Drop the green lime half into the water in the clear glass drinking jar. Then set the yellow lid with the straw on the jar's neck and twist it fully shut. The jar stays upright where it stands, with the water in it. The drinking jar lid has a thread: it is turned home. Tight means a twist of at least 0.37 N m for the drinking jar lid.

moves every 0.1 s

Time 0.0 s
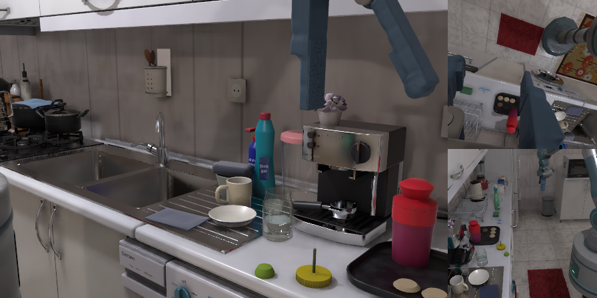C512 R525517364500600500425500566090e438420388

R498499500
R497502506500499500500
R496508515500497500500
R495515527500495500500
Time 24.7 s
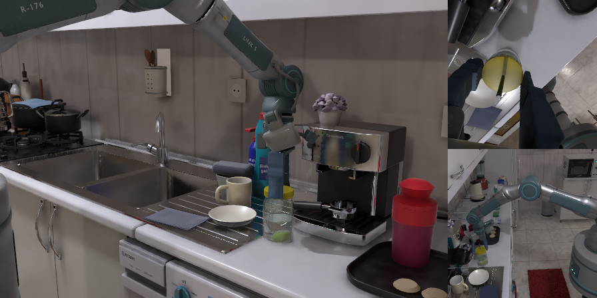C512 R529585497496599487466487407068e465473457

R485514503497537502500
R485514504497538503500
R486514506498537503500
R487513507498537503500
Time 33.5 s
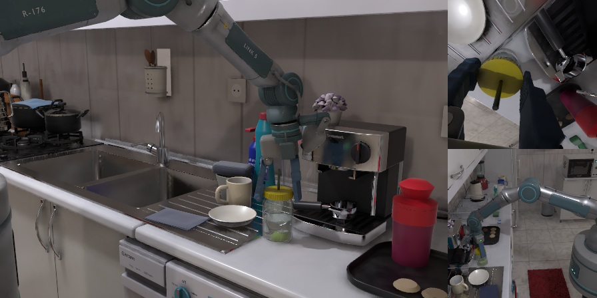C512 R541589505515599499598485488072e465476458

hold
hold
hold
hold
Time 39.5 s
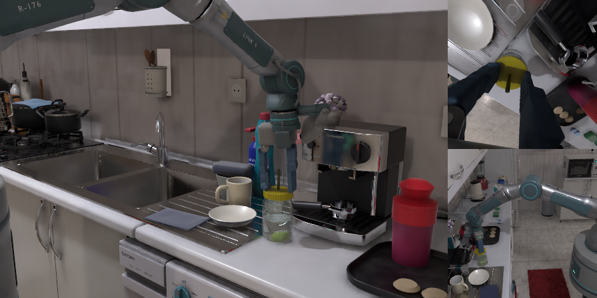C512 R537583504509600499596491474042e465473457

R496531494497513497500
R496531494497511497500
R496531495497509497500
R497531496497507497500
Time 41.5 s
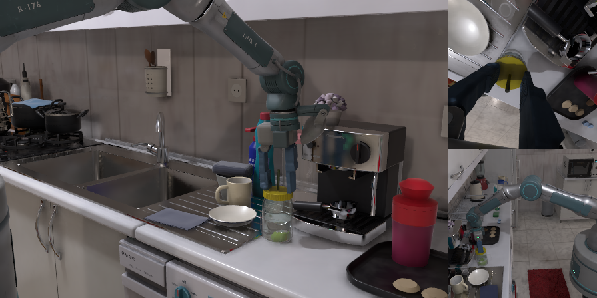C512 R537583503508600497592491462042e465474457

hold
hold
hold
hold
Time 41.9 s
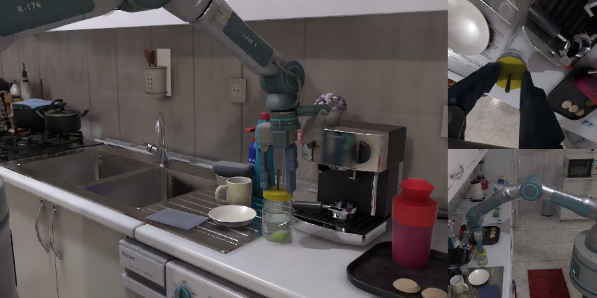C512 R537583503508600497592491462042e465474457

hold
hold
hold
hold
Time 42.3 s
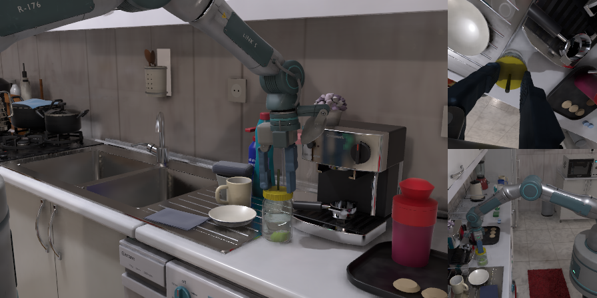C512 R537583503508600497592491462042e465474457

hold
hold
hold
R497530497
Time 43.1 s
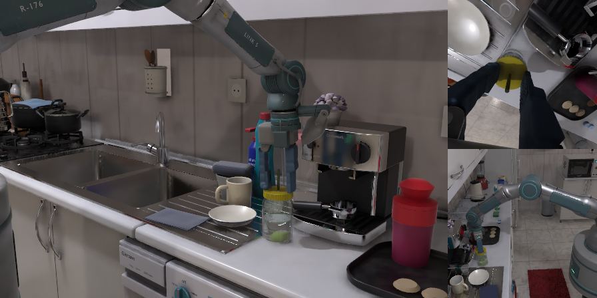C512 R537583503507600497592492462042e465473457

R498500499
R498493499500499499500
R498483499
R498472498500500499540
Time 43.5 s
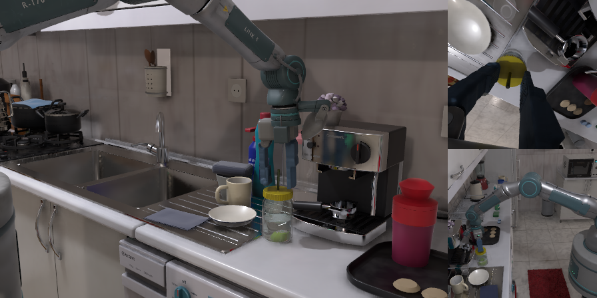C512 R537579503508600497593492463042e464469456

R497460498500500499540
R495453497500500500540
R483457490500500500538
R472468482
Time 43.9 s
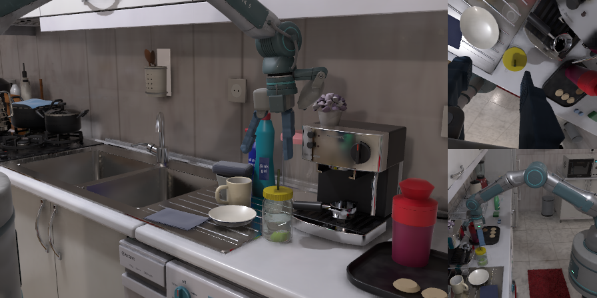C512 R533562500508600497592491463087e459457453

R471478481
R478485485
R489494492
R496498498
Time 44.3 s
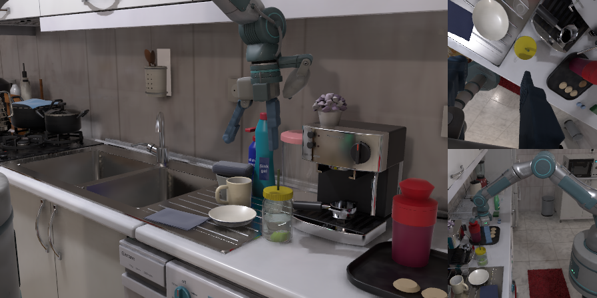C512 R526557495509600497592491463087e452445448

hold
hold
R498499499
hold
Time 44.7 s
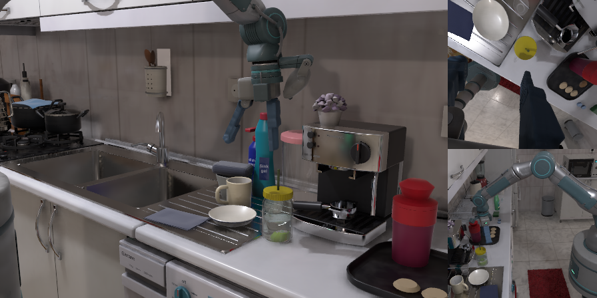C512 R526557495508600497593491463087e452445448

hold
hold
hold
hold
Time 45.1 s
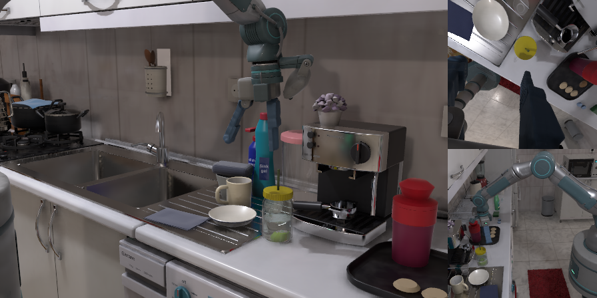C512 R526557495508600497593491463087e452445448

hold
hold
hold
hold
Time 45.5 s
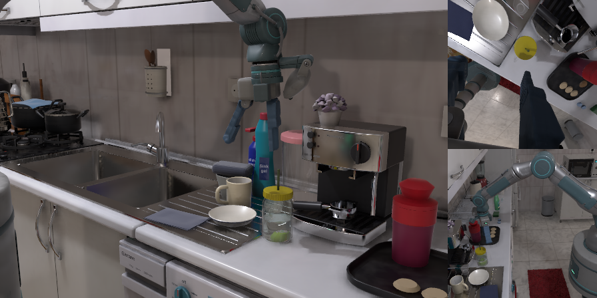C512 R526557495508600497593491463087e452445448

hold
hold
hold
hold
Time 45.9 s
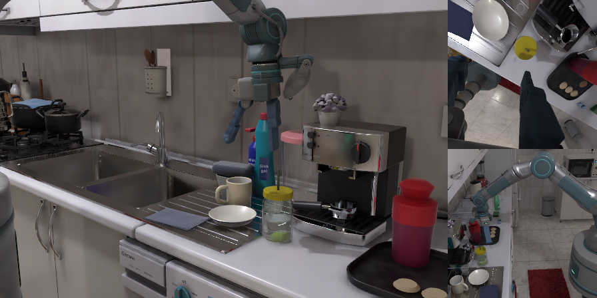C512 R526557495508600497593491463087e452445448

hold
hold
hold
hold
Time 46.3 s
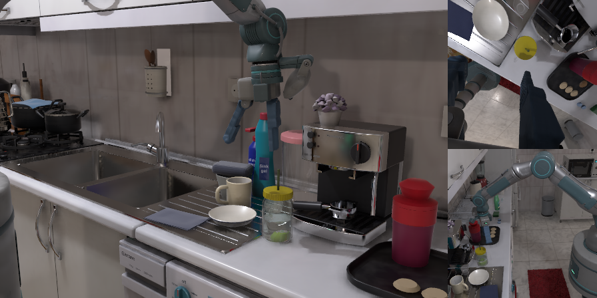C512 R526557495508600497593491463087e452445448

hold
hold
hold
hold
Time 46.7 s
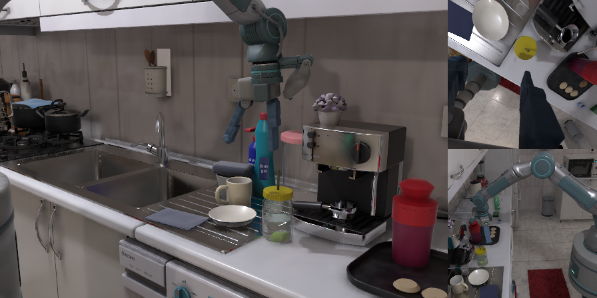C512 R526557495508600497593491463087e452445448

done
